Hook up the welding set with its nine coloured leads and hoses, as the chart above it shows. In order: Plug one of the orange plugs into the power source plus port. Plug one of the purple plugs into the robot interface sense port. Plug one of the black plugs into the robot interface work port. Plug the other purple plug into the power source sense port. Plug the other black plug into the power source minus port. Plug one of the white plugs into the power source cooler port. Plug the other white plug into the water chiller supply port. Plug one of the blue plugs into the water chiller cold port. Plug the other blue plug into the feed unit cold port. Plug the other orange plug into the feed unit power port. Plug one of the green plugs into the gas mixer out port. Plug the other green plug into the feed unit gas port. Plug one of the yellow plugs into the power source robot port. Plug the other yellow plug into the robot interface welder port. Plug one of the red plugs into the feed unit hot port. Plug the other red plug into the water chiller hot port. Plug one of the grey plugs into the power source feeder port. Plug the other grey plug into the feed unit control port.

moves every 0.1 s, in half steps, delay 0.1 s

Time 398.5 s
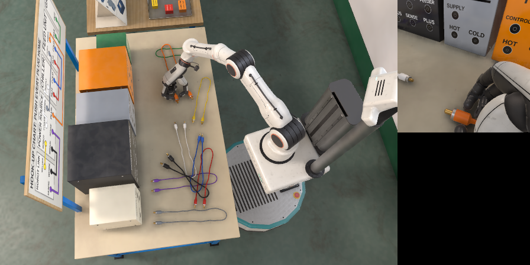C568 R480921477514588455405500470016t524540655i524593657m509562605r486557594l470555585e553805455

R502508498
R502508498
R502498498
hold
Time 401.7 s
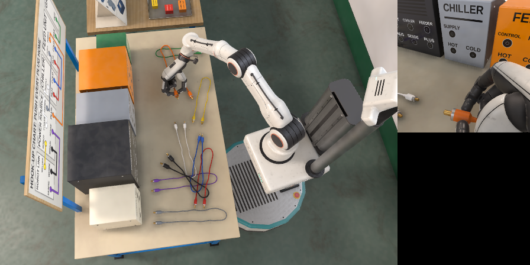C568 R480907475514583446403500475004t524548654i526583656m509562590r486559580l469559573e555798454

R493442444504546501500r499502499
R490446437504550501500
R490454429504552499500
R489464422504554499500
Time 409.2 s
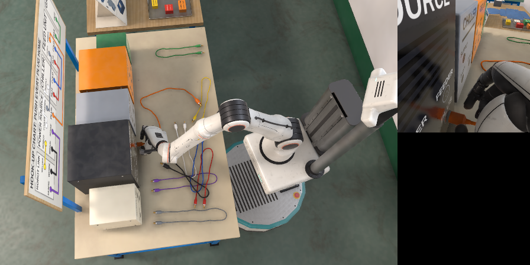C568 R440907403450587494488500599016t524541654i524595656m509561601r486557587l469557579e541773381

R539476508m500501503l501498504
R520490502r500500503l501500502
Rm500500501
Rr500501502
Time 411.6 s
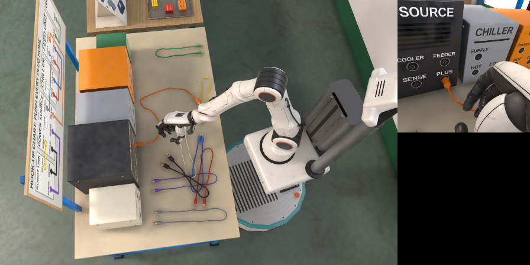C568 R474896406477589460413499549012t524543654i525591657m509562606r486557594l470556585e570753401

R536500501498460500500
R541500500498454500500
R545500499498446500500
R549504500496442499500
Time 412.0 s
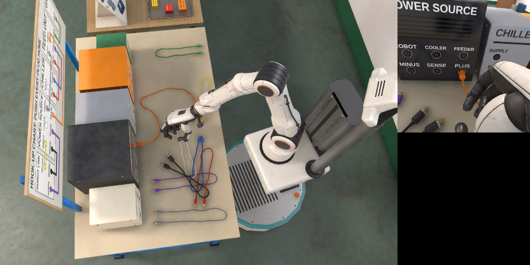C568 R483896405491589455402499519012t524543654i525591657m509562606r486557594l470556585e570754407

R549504500496440499500
R549506500498440498500
R549506498498440498500
R547508497498440498500
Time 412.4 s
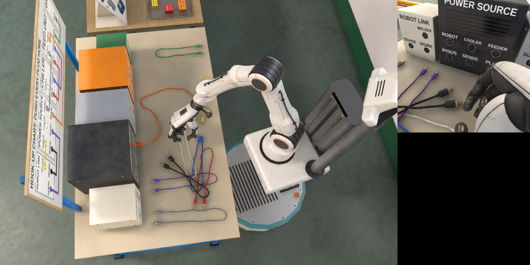C568 R494897405511589455403500476012t524543654i525591657m509562606r486557594l470556585e567757414

R547510497498440500500
R548512495498440500500
R550514494498440498500
R548516493498442498500
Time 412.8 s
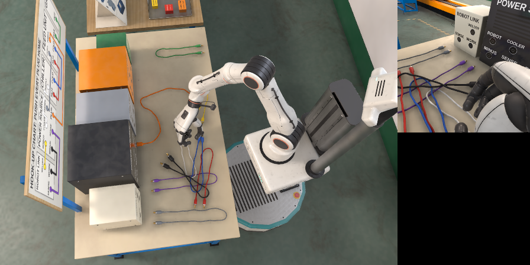C568 R506900404529589464423500436012t524543654i525591657m509562606r486557594l470556585e562762418

R546518493498442500500
R544522493498444500500
R542526494500448498500
R536532495500462498500
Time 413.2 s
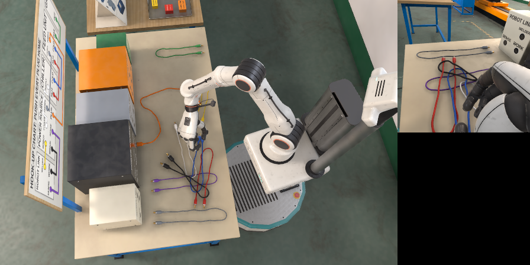C568 R516905404542589479456500410012t524543654i525591657m509562606r486557594l470556585e554767419

R527538495500480500500
R517530497500492500500
hold
hold
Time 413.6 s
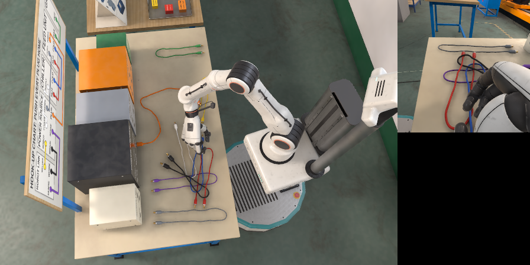C568 R521911403545588485469500405012t524543654i525591657m509562606r486557594l470556585e549771419

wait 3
R502500498
hold
hold
R513510496500504500500
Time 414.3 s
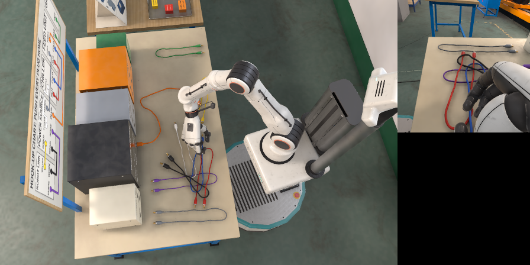C568 R521911403545588486469500405012t524543654i525591657m509562606r486557594l470556585e549771419

R525522495500508500500
R529526496500510500500
R527526497500508502500
R517526497500504502500
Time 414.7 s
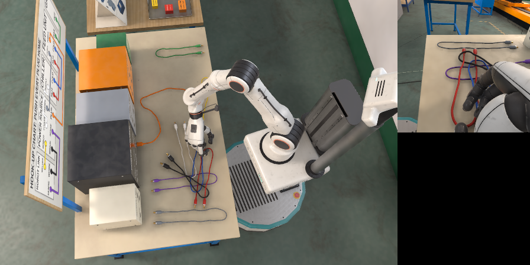C568 R526916402544588483463500407012t524543654i525591657m509562606r486557594l470556585e549772421

R506526499500502500500
R502516500
hold
hold
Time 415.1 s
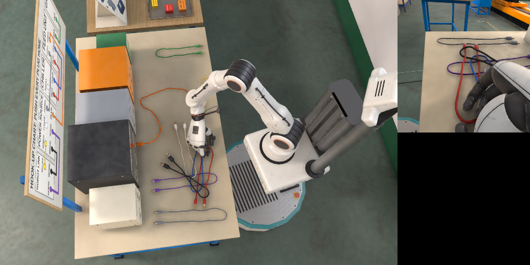C568 R527921402544588482462500407012t524543654i525591657m509562606r486557594l470556585e548775423

hold
R500502498
R500506498
R502508500
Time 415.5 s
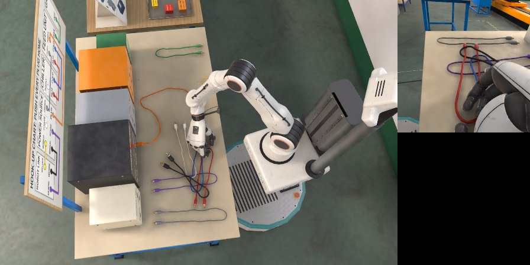C568 R527921402544588482462500407012t524543654i525591657m509562606r486557594l470556585e548775423

R502510500
R502508500
R502498500
hold
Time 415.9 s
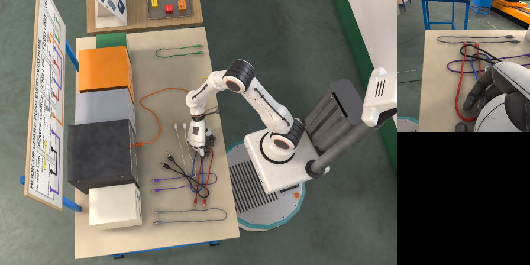C568 R527922402544588482462500407012t525543654i525590656m509562606r486557594l470556585e547776424

hold
R500500498
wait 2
Rt500503500i500498500
Rt500506500i501495500
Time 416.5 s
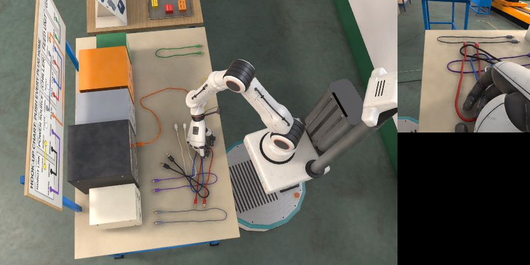C568 R527922402544588482462500407012t525543654i525590657m509562606r486557594l470556585e547776423

hold
R502502500i501495500
Ri500495500
Rt499501500i500495500
